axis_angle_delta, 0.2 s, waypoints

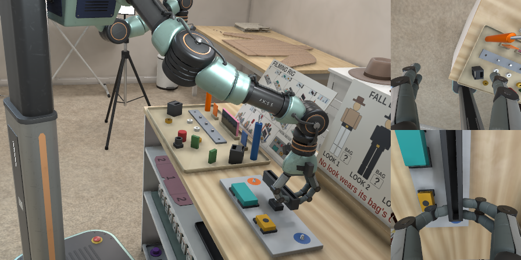R 330 -692 71, -1 0 -100, 95 -32 -1, 18, tips 0 -19 129, 12 17 130, -12 17 130. L 569 181 217, 0 0 -100, 0 -100 0, 126, tips 0 75 145, 12 -74 147, -12 -74 147. Base. Camera -426 -1203 643, 58 71 -41, 80 -60 8

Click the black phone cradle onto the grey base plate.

right position: -0.2 0.1 0.2; rotation: -0.42 -0.90 0.10 0.2; gripper: 0.3; thumb: 0.0 2.1 -1.3; index: 0.0 -1.8 -1.0; middle: 0.0 -1.8 -1.0
left position: -0.2 0.2 0.1; rotation: -0.54 -0.83 0.15 0.1
base: 0.0 0.0 0.0
